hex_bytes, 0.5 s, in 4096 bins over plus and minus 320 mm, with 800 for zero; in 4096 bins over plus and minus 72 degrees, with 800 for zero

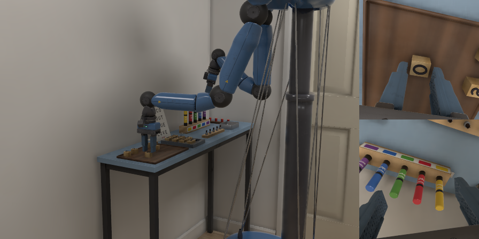R 155 307 2427, -24 95 21, -11 19 -98, 94. L -138 490 1894, 0 100 0, -87 0 49, 33. Base. Camera 531, 0 18 98, 100 0 0

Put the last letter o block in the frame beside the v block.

800800800800800800000800801836800800800FFF800800800
